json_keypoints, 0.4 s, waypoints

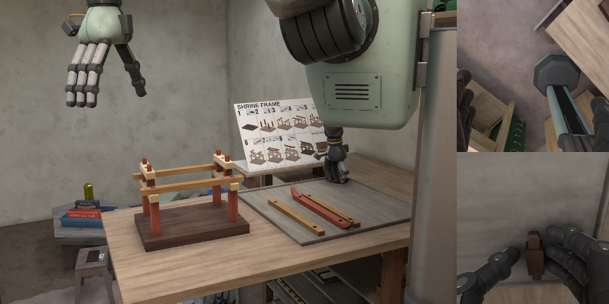R 285 -757 29, -9 -11 -99, 77 -64 0, 27, tips 0 -23 145, 23 23 147, 0 22 147, -23 22 147. L 428 315 486, 0 0 -100, 0 -100 0, 126, tips 0 76 145, 23 -74 147, 0 -74 147, -23 -74 147. Base. Camera -117 880 559, 47 -85 -24, -88 -48 -3
{"right": {"points": [296.2, -744.0, 147.3, 266.8, -742.3, 28.6, 303.2, -772.2, 28.5], "thumb": [0.0, -23.3, 144.6], "index": [23.0, 22.5, 146.8], "middle": [0.0, 21.5, 146.6], "ring": [-23.0, 22.4, 146.8]}, "left": {"points": [428.7, 314.8, 605.7, 428.5, 241.8, 485.7, 428.4, 387.9, 485.7], "thumb": [0.0, 75.7, 144.9], "index": [23.0, -74.1, 146.5], "middle": [0.0, -74.1, 146.5], "ring": [-23.0, -74.1, 146.5]}, "base": [0.0, 0.0, 0.000]}

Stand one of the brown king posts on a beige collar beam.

{"right": {"points": [295.0, -743.1, 147.4, 270.5, -745.1, 28.4, 299.8, -769.2, 28.9], "thumb": [0.0, -19.2, 144.6], "index": [23.0, 17.5, 146.8], "middle": [0.0, 16.5, 146.6], "ring": [-23.0, 17.4, 146.8]}, "left": {"points": [428.9, 315.3, 605.6, 428.8, 242.2, 485.6, 428.8, 388.3, 485.5]}, "base": [0.2, -0.1, 0.000]}
